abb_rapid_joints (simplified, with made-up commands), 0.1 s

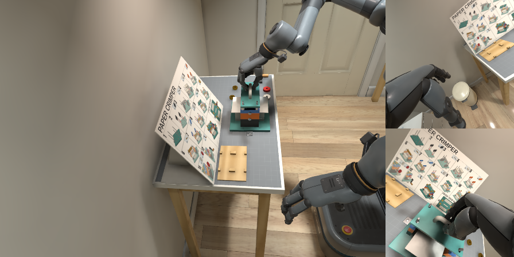R joints 89 69 -87 120 60 -65 83, 597 -107 959, 0 4 -100, 100 -2 0, 9, tips 17 33 124, 25 59 125, 6 58 125, -14 43 56. L joints -25 87 38 105 -92 67 -172, 478 427 998, 0 0 -100, -100 -1 0, 96, tips 17 13 122, 29 -106 123, 6 -107 125, -18 -107 121. Torso joints 567. Base. Camera 643 778 1609, 17 -70 -69, -99 -10 -14
T_ROB_R: MoveAbsJ [89.5,69.0,-86.8,120.5,60.1,-65.1,83.0], v10, fine, tool0;
T_ROB_R: g_MoveTo 8.8;
T_ROB_R: Set_thumb [17.1,33.1,123.5];
T_ROB_R: Set_index [24.6,58.7,124.6];
T_ROB_R: Set_middle [5.6,58.1,124.8];
T_ROB_R: Set_ring [-13.6,43.0,56.0];
T_ROB_L: MoveAbsJ [-25.4,87.5,38.1,104.7,-91.7,67.0,-172.1], v10, fine, tool0;
T_ROB_L: g_MoveTo 96.0;
T_ROB_L: Set_thumb [16.9,12.7,122.0];
T_ROB_L: Set_index [29.1,-106.0,123.5];
T_ROB_L: Set_middle [5.6,-106.9,124.6];
T_ROB_L: Set_ring [-18.0,-107.0,121.0];
Set_torso [566.9];
Set_base [0.0,0.0,0.0];

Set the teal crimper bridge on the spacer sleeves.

T_ROB_R: MoveAbsJ [89.4,69.1,-86.8,120.5,60.0,-65.0,83.0], v20, fine, tool0;
T_ROB_R: g_MoveTo 11.9;
T_ROB_R: Set_thumb [17.0,31.2,123.5];
T_ROB_R: Set_index [24.5,59.8,124.4];
T_ROB_R: Set_middle [5.6,60.6,124.7];
T_ROB_R: Set_ring [-13.4,43.1,56.1];
T_ROB_L: MoveAbsJ [-25.4,87.5,38.0,104.7,-91.7,67.0,-172.1], v10, fine, tool0;
Set_base [-0.1,0.0,0.0];
